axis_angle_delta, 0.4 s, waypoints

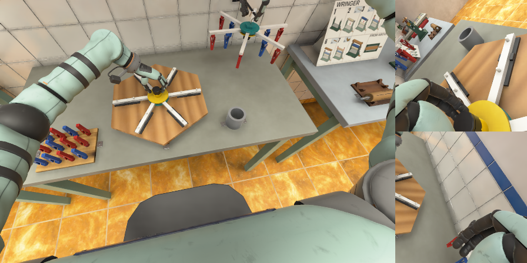R 581 -266 352, 0 0 -100, 82 57 0, 26, tips 13 20 105, 18 59 105, 3 59 105. L 562 55 123, 0 2 -100, 1 100 2, 33, tips 13 -17 104, 18 -63 106, 3 -63 106. Base. Camera 109 -15 587, 46 -10 -88, -19 -98 2

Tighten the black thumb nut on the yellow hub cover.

right position: 0.0 0.0 0.0; rotation: -0.26 -0.28 0.92 0.6; gripper: 2.5; thumb: 0.0 0.0 0.0; index: 0.0 0.0 0.0; middle: 0.0 0.0 0.0
left position: -0.1 -0.2 0.1; rotation: -0.01 -0.01 1.00 50.6; gripper: 3.5; thumb: 0.0 0.1 0.0; index: 0.0 -0.1 0.0; middle: 0.0 -0.1 0.0
base: 0.0 0.0 0.0
